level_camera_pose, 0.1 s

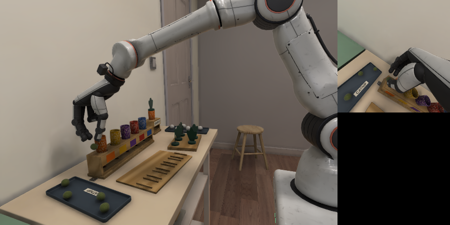R -266 186 620, -5 100 -8, -95 -2 31, 22, tips 21 43 177, 34 87 178, 9 86 178, -14 58 90, -31 56 82. Base. Camera 1103, -1 19 98, 100 4 0
R433547405495600492405498531022t500500500i500500500m500500500r500500500l500500500 B500500500

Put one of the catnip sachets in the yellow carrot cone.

R430551394490598483403494524046t500487500i500514500m500515500r500500502l500500501
